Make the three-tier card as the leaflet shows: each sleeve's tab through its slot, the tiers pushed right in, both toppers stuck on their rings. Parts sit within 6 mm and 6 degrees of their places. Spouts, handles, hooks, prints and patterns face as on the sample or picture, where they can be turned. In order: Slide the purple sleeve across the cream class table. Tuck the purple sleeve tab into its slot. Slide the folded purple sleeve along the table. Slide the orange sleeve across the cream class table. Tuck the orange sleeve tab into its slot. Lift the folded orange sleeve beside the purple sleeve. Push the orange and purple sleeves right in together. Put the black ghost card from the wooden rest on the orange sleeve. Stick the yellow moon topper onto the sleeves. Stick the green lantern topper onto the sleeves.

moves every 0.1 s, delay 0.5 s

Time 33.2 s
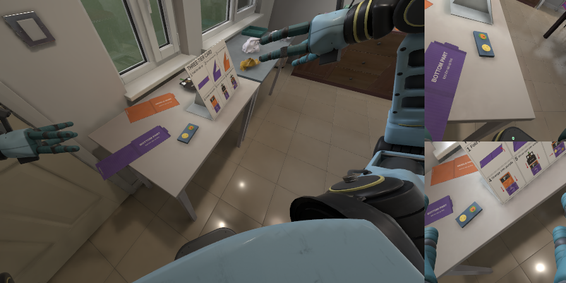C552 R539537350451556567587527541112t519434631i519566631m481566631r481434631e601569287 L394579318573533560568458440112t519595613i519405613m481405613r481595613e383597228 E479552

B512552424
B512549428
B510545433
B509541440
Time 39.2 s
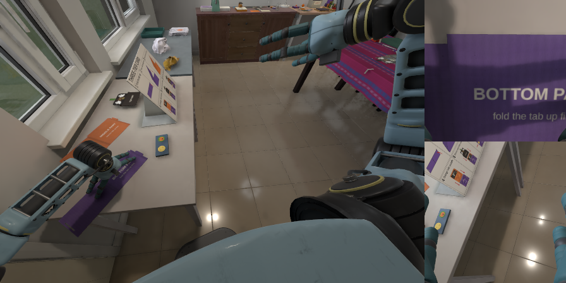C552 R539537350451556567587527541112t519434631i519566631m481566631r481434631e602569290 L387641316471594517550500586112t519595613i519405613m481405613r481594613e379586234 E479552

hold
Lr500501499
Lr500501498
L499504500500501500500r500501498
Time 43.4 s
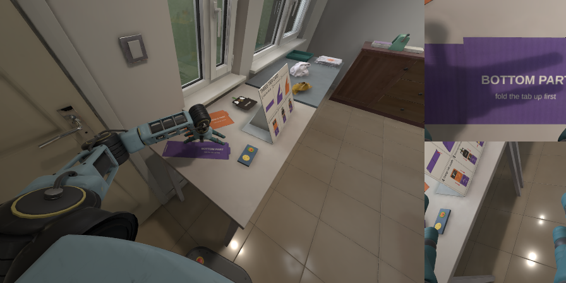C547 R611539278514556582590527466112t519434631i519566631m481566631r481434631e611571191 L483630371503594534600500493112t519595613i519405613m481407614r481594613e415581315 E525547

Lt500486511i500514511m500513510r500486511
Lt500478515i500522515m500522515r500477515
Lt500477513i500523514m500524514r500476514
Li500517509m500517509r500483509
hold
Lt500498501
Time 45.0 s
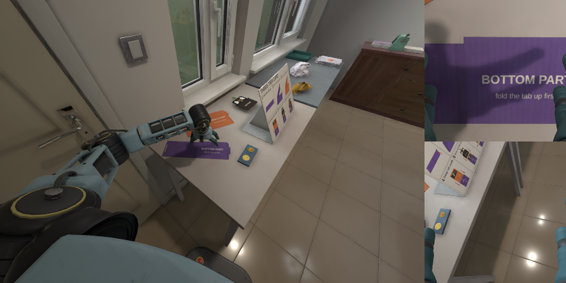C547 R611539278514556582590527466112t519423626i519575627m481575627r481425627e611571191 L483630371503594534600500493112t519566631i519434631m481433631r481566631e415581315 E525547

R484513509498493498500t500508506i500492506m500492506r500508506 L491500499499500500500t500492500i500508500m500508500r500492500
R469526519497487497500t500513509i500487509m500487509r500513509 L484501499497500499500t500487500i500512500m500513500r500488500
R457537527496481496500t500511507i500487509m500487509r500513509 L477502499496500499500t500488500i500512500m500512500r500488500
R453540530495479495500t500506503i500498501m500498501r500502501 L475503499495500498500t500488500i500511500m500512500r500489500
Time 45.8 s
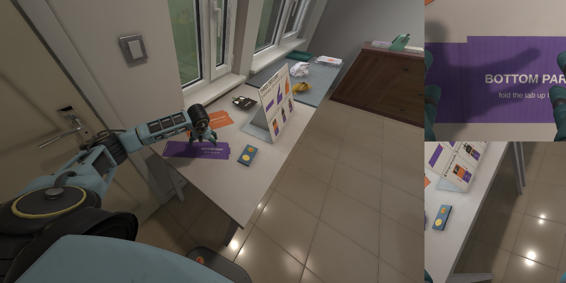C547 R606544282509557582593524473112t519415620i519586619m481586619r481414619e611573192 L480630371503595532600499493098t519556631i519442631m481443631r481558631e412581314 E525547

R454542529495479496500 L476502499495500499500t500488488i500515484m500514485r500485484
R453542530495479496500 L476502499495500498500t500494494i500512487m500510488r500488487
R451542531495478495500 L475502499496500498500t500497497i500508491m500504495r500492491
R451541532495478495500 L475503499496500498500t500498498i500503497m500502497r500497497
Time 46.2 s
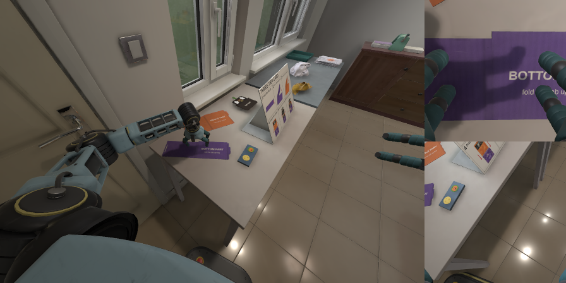C547 R590558293494562578598517495112t519420623i519579623m481579623r481421623e613569192 L472631370505596527600497493069t519541626i519455630m481457629r481545630e406579311 E525547

R450541531495478495500 L475502499495500499500t500500499i500499500m500500499r500501500
R451541531495478495500 L475502498495501499500t500497498i500504498m500506497r500496498
R451541531495478494500 L476502498495501499500t500500499i500501499m500501499r500499499
R452542531495479494500 L476502498495500498500t500497498i500505497m500505498r500495497
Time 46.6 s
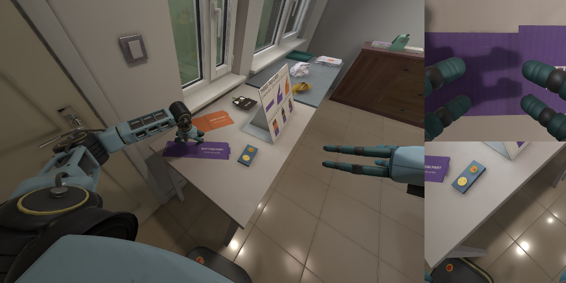C547 R575572303479567571598513517112t519421623i519578623m481578623r481422623e613574206 L465632370506597522600495493038t519527611i519472613m481473612r481528613e401576309 E525547

R452542531496479495500 L476502499495500498500t500501501i500499500m500499500r500501500
R452542531496479495500 L476502498495500498500t500501501i500499500r500501500
R452541531496479495500 L476502498495500499500
R452541531495479495500 L477502498496500499500
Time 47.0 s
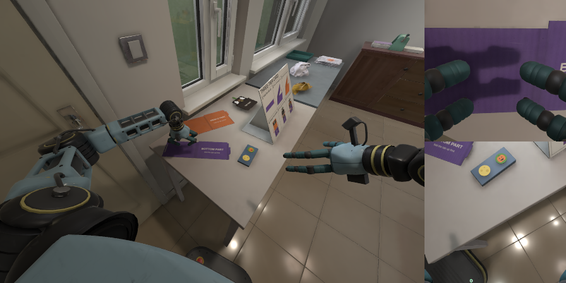C547 R559586314466573559591509540112t519421623i519578623m481578623r481422623e607583223 L456633370508598516599493493033t519524609i519475610m481476610r481525610e397574307 E525547

R452541531495479495500 L477502498496500499500
R452542531495479495500 L477502498495500498500
R452542530496479494500 L476502498495500498500
R452541531496479494500 L476502498495500499500
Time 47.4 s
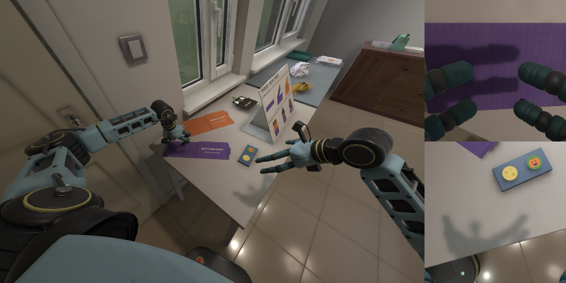C547 R543600324458578546579507561112t519421623i519578623m481578623r481422623e598588239 L449634369510599511599490493033t519525610i519476609m481476609r481524609e394572304 E525547

R452541531496479494500 L477502498496500499500
R455539529496480495500 L478501498496500499500
R467528520497486496500 L484500498497500499500
hold
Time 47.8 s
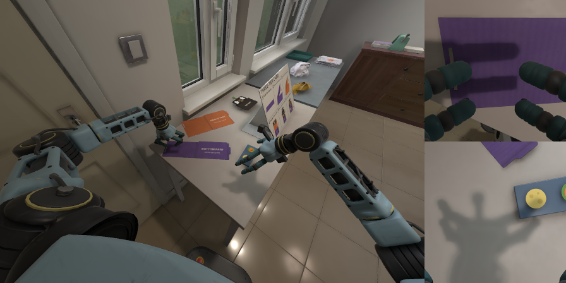C547 R527614335453583530563507578112t519421623i519578623m481578623r481422623e584588254 L441635369512599505599488493033t519525610i519475609m481475609r481525609e392570302 E525547

hold
hold
R501500499501500500500
L500500499
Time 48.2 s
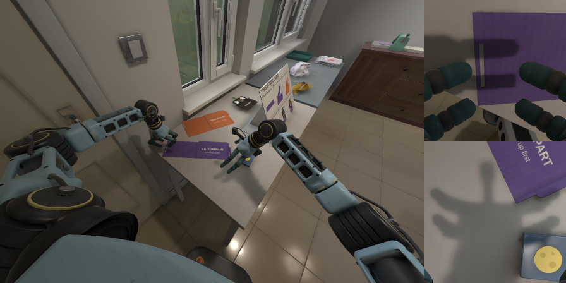C547 R512628345453587513543509590112t519421623i519578623m481578623r481422623e564583267 L433636369514599500599486494034t519525610i519475609m481475609r481525609e391568301 E525547

hold
R500505499 L502505500500500501500
R499514499500500499500 L505515501500501503500
R498520500 L508522501500501504500
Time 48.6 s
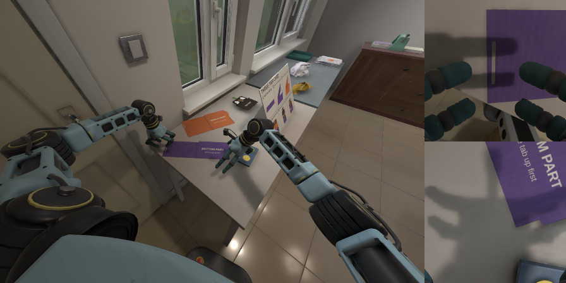C547 R509630347454588511540509591112t519421623i519578623m481578623r481422623e561582268 L432636368514599499599486494034t519525610i519475609m481475609r481525609e390568301 E525547

R496520500 L508522500
R495514499 L508516499
R494507499 L507508498
R493501498500501501500 L507502498
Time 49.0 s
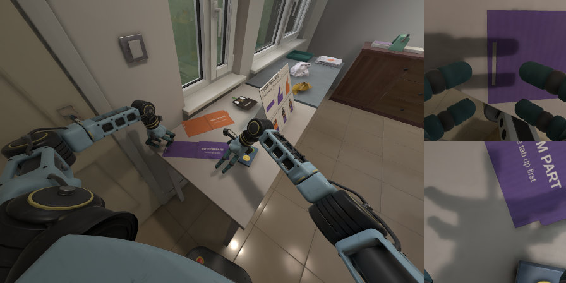C547 R509631347454588511540509591112t519421623i519578623m481578623r481422623e561582268 L432637369513599499599487494034t519525610i519475609m481475609r481525609e391569302 E525547

R493499498501501504500 L506501498
R494498499503501507500
R495496499504501509500 L503501499
R495495499504501510500m500499501
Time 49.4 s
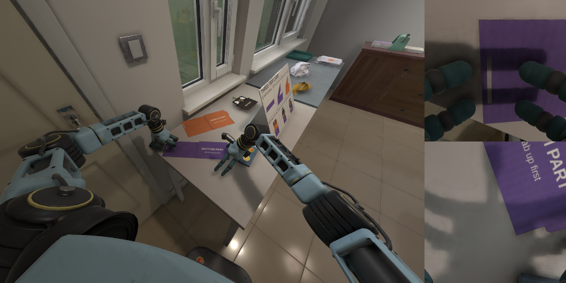C547 R508638347455589511540509591112t519421623i519578623m481578623r481422623e557583268 L435644369510599499599490494033t519525610i519475609m481475609r481525609e394573303 E525547

R495494499504501510500
R494494499504500509500 Li500499501m500499501
R492494499503500507500m500497502
R490496499503500506500
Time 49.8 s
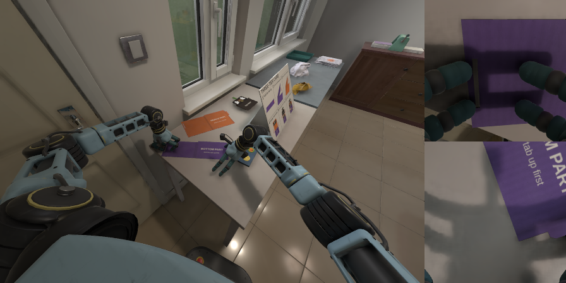C547 R506638347451586513540509591112t519421623i519578623m481579623r481422623e558585267 L436644369510600499599490494033t519525610i519475609m481475609r481525609e395573304 E525547

R488499499503500506500m500497502
R489503499502500506500m500497502 Li500499501
R491506499502500505500
R494506499m500496503 Lm500499501
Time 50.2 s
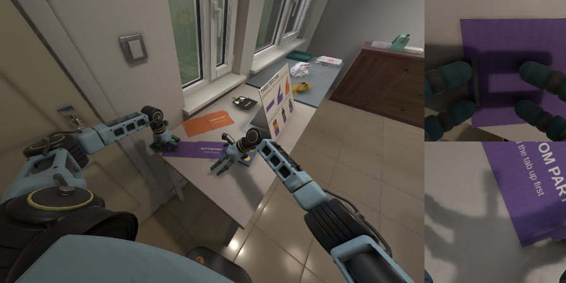C547 R503636348443580518540509591112t519421623i519578623m481580622r481422623e560588265 L436644369510600499599490494033t519525610i519475609m481475609r481525609e395573304 E525547

R497505499501500502500m500496503
R498503499501500502500m500495503e501500500
Rm500494503 L502501499i500499501
R500503499500500502500
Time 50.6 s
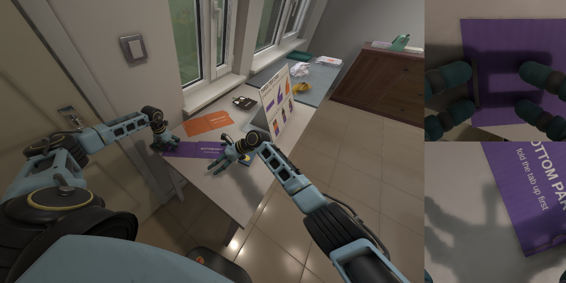C547 R500636348438576520540509591112t519421623i519578623m481580623r481422623e559590264 L436644369510600499599490494034t519525610i519475609m481475609r481525609e395573304 E525547

Rm500493503 Lm500500501
R500502498499499502500 Li500500501
R500502498499499502500m500493504
hold
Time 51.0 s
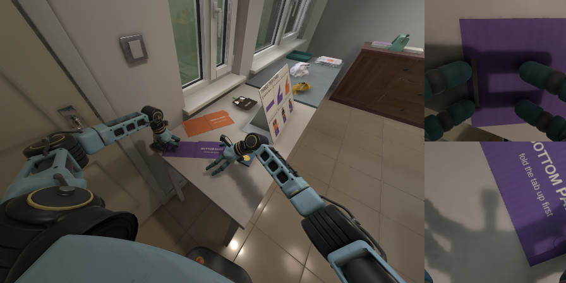C547 R499637348436574522541508591112t519421623i519578623m481581622r481422623e560591264 L436644369510600499599490494034t519525610i519475609m481475609r481525609e395573304 E525547

R500502498499499502500m500492504
Rm500492505 Lm500500501
R500502498499499503500m500491505
R500501498
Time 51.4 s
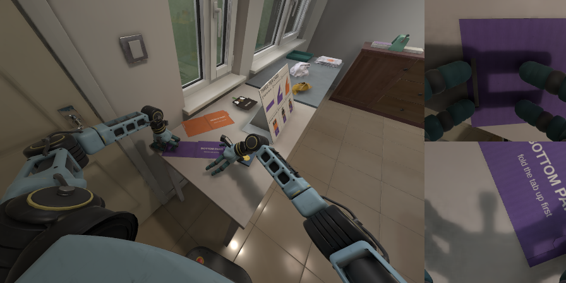C547 R499637348436573523541507591112t519421623i519578623m481580622r481422623e560591264 L436644369510600499599490494034t519525610i519475609m481475609r481525609e395573304 E525547

R500500498
R501498499498500502500m500490505 L502501499500500498500
R504494498 L502500499500500495500
R509493498499500502500m500490505 L501500499500500492500
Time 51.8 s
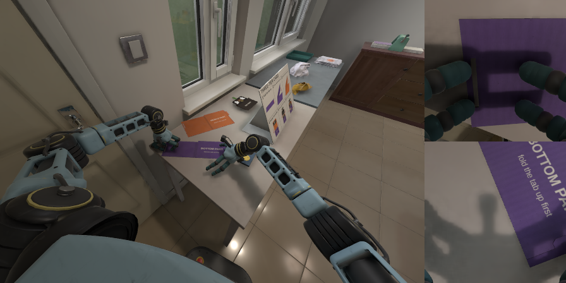C547 R499637348435572524540507591112t519421623i519578623m481580622r481422623e560592263 L436644369510600499599490494034t519525610i519475610m481475610r481525609e395573304 E525547

R514494498500500503500 L501500499500500491500
R515497498 L501500499499500490500
R511499498501500503500m500499501 L501499499499500490500i500500501m500500501
R505500498501500503500m500502500 L501500499499500491500
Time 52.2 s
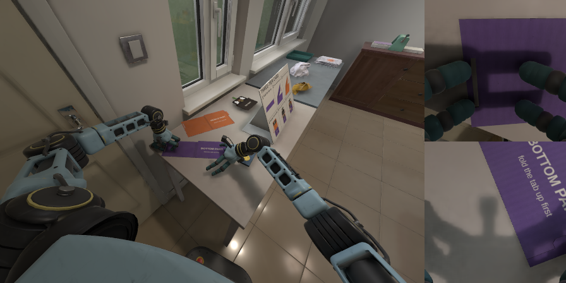C547 R499636348434571524541507591112t519421623i519578623m481579623r481422623e561592263 L436644369510599499599490494034t519525610i519475610m481475610r481525609e394573304 E525547

R498500499501500503500m500504499 L500500499500500492500
R495500499m500505498 L500498499500500489500
R496500499500500502500m500505497 L500494498499500484500
R498500499 L500487499499500480500
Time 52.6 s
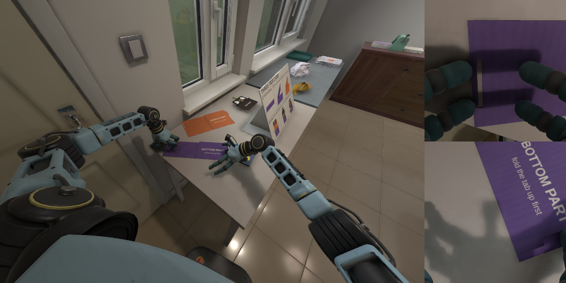C547 R503634348432569524540508591112t519421623i519578623m481571627r481422623e564593261 L436643369520598499598480494033t519525610i519475609m481475609r481525609e393572303 E525547

Rm500503498 L501479499499500478500i500499501
Rm500503498 L502469499500500481500i500499500
L505463499500500487500i500500499m500500499
L509458498500500493500
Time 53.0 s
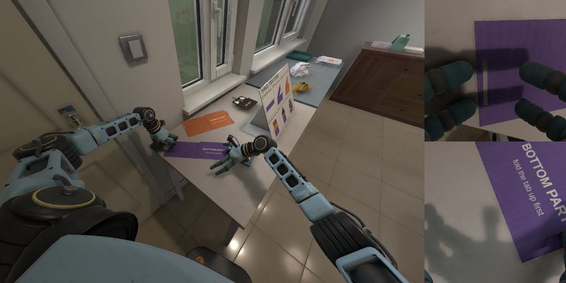C547 R502635347430567525540509591112t519421623i519578623m481575626r481422623e564594261 L436643369530595498595470494033t519525610i519476609m481476609r481525609e391572301 E525547

L515454498
L521452497
L528450497
L526459497
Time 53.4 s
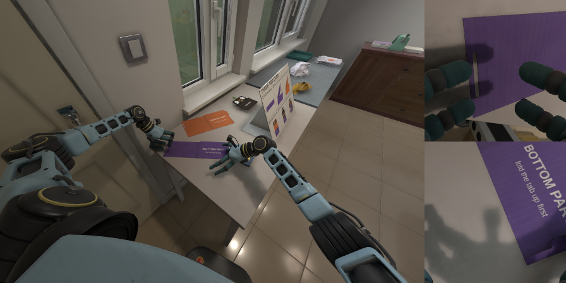C547 R502635347430567524540509591112t519421623i519578623m481578624r481422623e564594260 L437636369550586497586449494034t519525610i519475610m481475610r481525609e389569299 E525547

L518474497
L508488498
hold
hold
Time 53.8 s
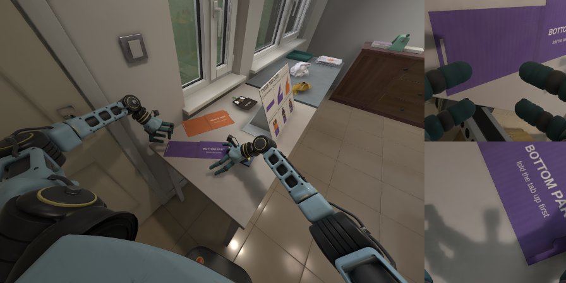C547 R502635347430567524540509591112t519421623i519578623m481579623r481422623e564594260 L443621369554584497584446495033t519525610i519475609m481475609r481525609e387565299 E525547

Rm500499500
hold
hold
R501499498m500499501 L501499498
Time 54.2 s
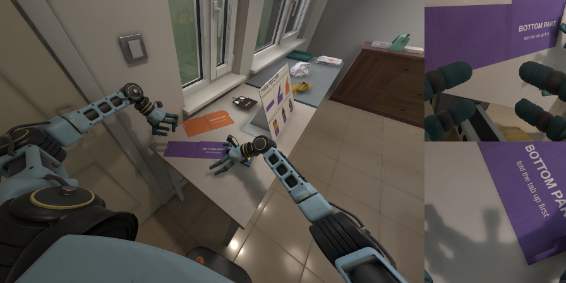C547 R502635347430567524540509591112t519421623i519578623m481579623r481422623e563594260 L448612368554584497584446495033t519525610i519475609m481475609r481525609e388564299 E525547

R501499497 L502499498
hold
hold
hold
hold
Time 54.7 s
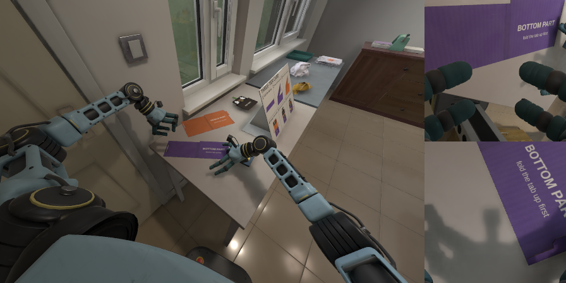C547 R502635347430567524540509591112t519421623i519578623m481579623r481422623e564594260 L448612368554584497584446495033t519525610i519475609m481475609r481525609e388564299 E525547

R509499499m500499501 L490508499500500506500
R517498499 L481517499501500513500
R517499499 L475528500501500518500
R512500499 L475536500501500521500
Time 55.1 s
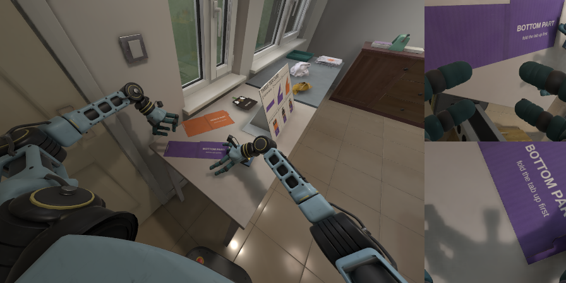C547 R502635347430567524540509591112t519421623i519578623m481579623r481422623e564594260 L448612368554584497584446495033t519525610i519475609m481475609r481525609e388564299 E525547

L476543500501500521500
R502500498m500500499 L478547500501500521500
L486551500502500520500
L496551499502500517500
L503540498502500513500
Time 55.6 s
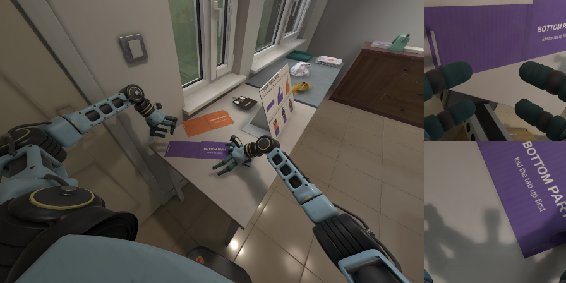C547 R507634347430567524540509591112t519421623i519578623m481578624r481422623e566594259 L442619368542591497590458494033t519525610i519475609m481475609r481525609e388565300 E525547

L506526498501500508500
L507512498
L507504498
hold
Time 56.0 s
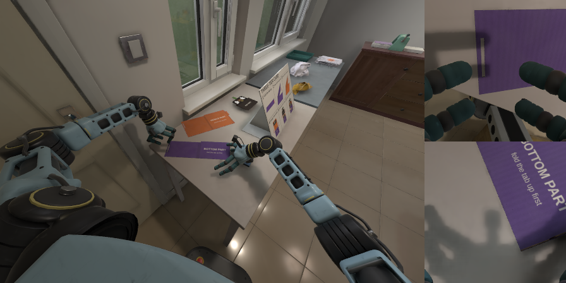C547 R507635347430567524540509591112t519421623i519578623m481578623r481422623e566594259 L435635369520598498598480494033t519525610i519475609m481475609r481525609e392570302 E525547

hold
hold
Lm500500501
L501500499i500499501
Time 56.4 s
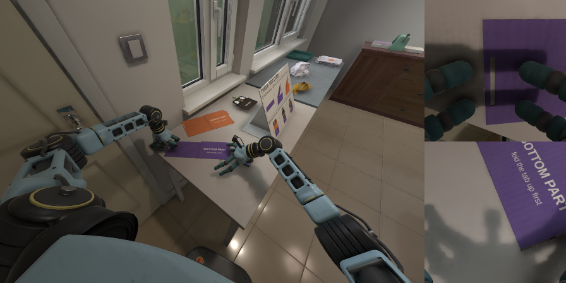C547 R507635347430567524540509591112t519421623i519578623m481578623r481422623e566594259 L436644369511599499599489494033t519525610i519475609m481475609r481525609e394574303 E525547

hold
L502500499
L505500499500500499500m500499501
R499499499 L506500498500500497500
R498499499 L506499498500500494500
R497499499 L505499498499500491500
R496500499 L503499499499500489500
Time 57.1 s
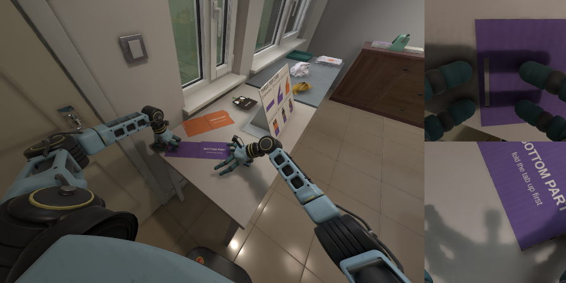C547 R507635347430567524540509591112t519421623i519578623m481578623r481422623e566594259 L437644369511599499599489494034t519525610i519475609m481475609r481525609e395574304 E525547

R495500499 L501499499499500489500
R495500499 L500499499500500489500
Rm500500501 L500497499500500487500
L500493499499500483500
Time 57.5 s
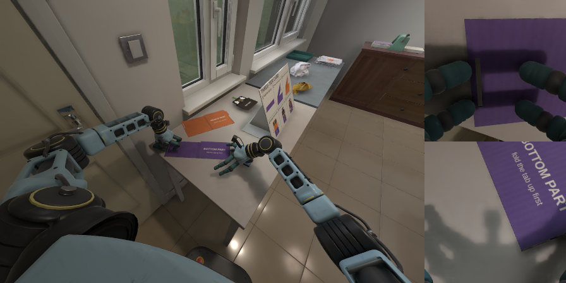C547 R507635347430567524540509591112t519421623i519578623m481578623r481422623e566594259 L439644369516599499598484494034t519525610i519475609m481475609r481525609e394574303 E525547

R500499499501500500500 L500486499499500479500
L500479499499500478500
L501470499499500481500
R500499498m500498501 L504463499500500487500m500501499
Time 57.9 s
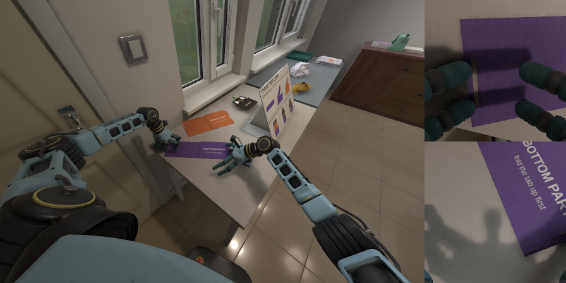C547 R505635347430567524540509591112t519421623i519578623m481579622r481422623e565594260 L440643369528596498596472494034t519525610i519475609m481475609r481525609e393573302 E525547

L509457498500500493500i500501500
L515454497
Rm500498501 L521452497i500501499
L528451497
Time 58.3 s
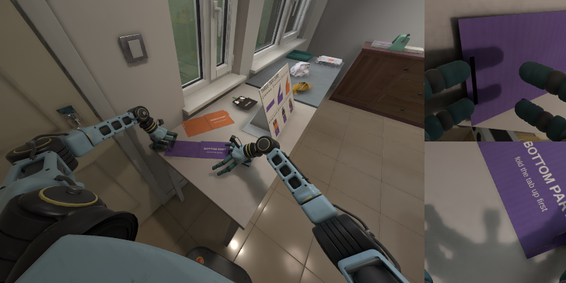C547 R505635347430567525540509591112t519421623i519578623m481580623r481422623e565594259 L440637368549587496587451494035t519525610i519474610m481474610r481525609e390571299 E525547

Rm500498501 L527459497
L518474497
L509488498
Rm500498501
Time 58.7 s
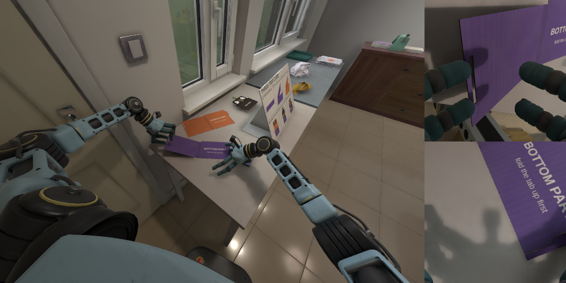C547 R505635347430567525540508591112t519421623i519578623m481579623r481422623e565594259 L444623368554584497584446494034t519525610i519475610m481475609r481525609e388566299 E525547

hold
L500499499
L503497499m500500501
L518485498500500499500
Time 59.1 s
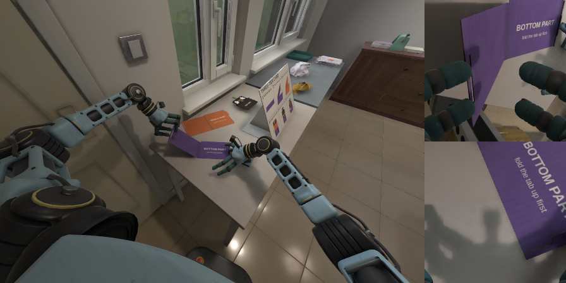C547 R505635347430567525540508591112t519421623i519578623m481579623r481422623e565594259 L451612368554584496584446494034t519525610i519475609m481475609r481525609e389566300 E525547

L535472496500500498500
R500499499500500501500m500499501 L551466495500500496500
R501499499501500502500 L559467495500500495500
R501499499501500503500 L565476494500500495500m500499501
R501499498501500503500 L567485494500500495500
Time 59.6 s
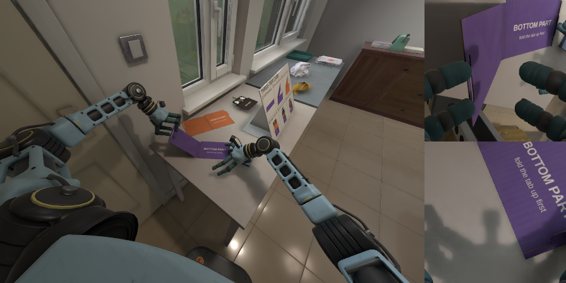C547 R505635347430567525540508591112t519421623i519578623m481578624r481422623e565594259 L452611368555584496583445495034t519525610i519475609m481475609r481525609e389566301 E525547

R500499498501500503500 L564498494500500495500
R500499498501500503500 L559510495500500494500
R500499498501500503500m500499500 L550521495500500493500
R501499498501500503500 L542528496500500492500
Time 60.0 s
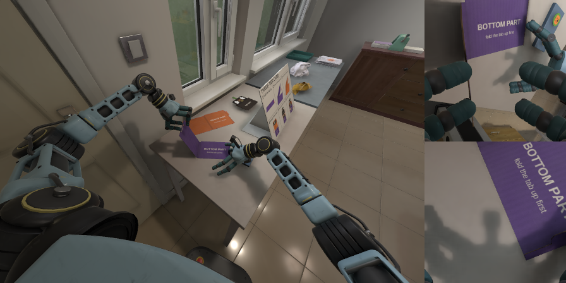C547 R505635347429565525540508591112t519421623i519578623m481578624r481422623e565595259 L470601367558581496581442495034t519525610i519475609m481476609r481525609e396570306 E525547

R501499498501500503500 L534531496
R502499498502500503500 L528531497500500499500m500500499
R503500499m500500501 L525530497501500508500
R505500499501501503500m500501500 L524527497502500516500
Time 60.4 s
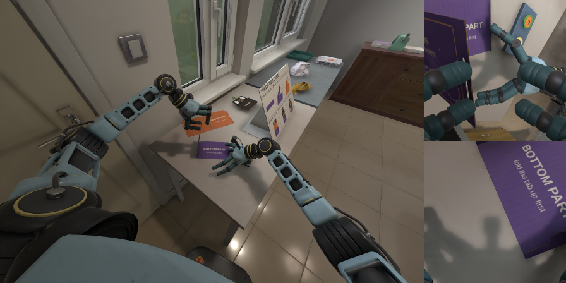C547 R505634347427563526540509591112t519421623i519578623m481578624r481422623e565596258 L490602365563578495578437495034t519525610i519475609m481475610r481525609e406576312 E525547

R509500498 L524526497502500521500
R514499498 L523525497502499523500
R520499497500500499500 L522526497502499524500
R526498497499499496500 L519527497502499524500
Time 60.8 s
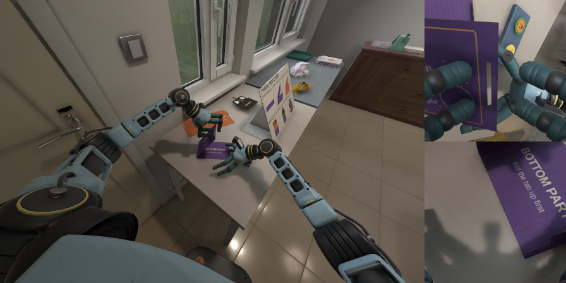C547 R505634347425560527540509591112t519421623i519578623m481578624r481422623e566597257 L501613364564576495576435495033t519525610i519475609m481475610r481525609e412581313 E525547

R533495497498499494500 L517526498503500522500
R539491497497499493500 L514526498502500518500
R540487497496499491500 L512525498502500510500
R538486497496499490500 L510524498501500502500
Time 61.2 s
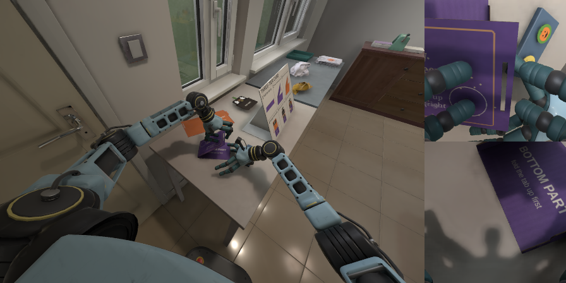C547 R509634347424559528541509591112t519421623i519578623m481578624r481422623e567597256 L508622364544590496590456494033t519525610i519475609m481475609r481525609e424581318 E525547

R530487497496499490500 L508521498501500496500
R521489498496499491500 L506519498500500493500
R513493498 L504515498500500492500
L502511499500500493500
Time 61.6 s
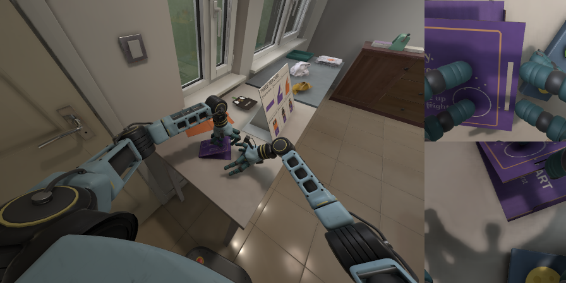C547 R521632346428565525540509591112t519421623i519578623m481579624r481422623e573595256 L512632364523597498597476494034t519525610i519475609m481475609r481525609e436580320 E525547

R502498499499500498500 L501509499500500494500
R500499499500500499500 L500507499500500495500
L500505499
hold
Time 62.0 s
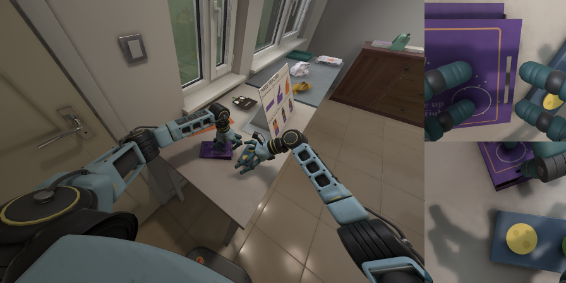C547 R529629345435573522540509591112t519421623i519578623m481579624r481422623e576590257 L515638363529596498596471493034t519525610i519475609m481475609r481525609e437583319 E525547

Li500499501m500499501
Li500498502m500498502
hold
L500502499m500498503
